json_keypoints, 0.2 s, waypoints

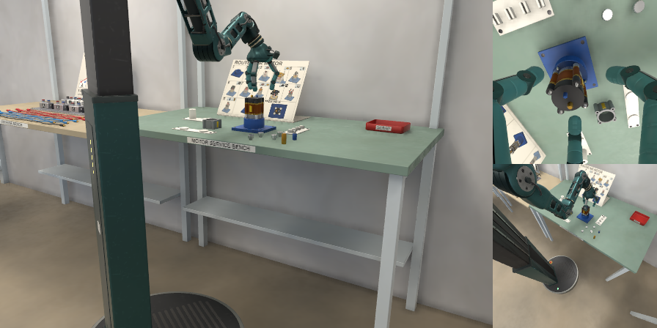R 483 257 1028, 0 0 -100, -96 28 0, 81, tips 0 -49 153, 43 25 153, -42 24 153. Base. Camera -300 -1185 1166, 43 86 -26, 89 -45 0
{"arm": {"points": [483.6, 257.4, 1147.6, 531.6, 243.0, 1027.4, 434.5, 271.6, 1027.8], "thumb": [0.0, -49.0, 152.8], "index": [42.6, 24.6, 152.6], "middle": [-42.0, 24.3, 152.7]}, "base": [0.0, 0.0, 0.000]}

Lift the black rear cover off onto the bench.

{"arm": {"points": [488.3, 287.8, 1147.6, 537.6, 275.4, 1027.5, 438.9, 300.5, 1027.7], "thumb": [0.0, -49.2, 152.8], "index": [43.0, 24.6, 152.7], "middle": [-42.2, 24.7, 152.7]}}
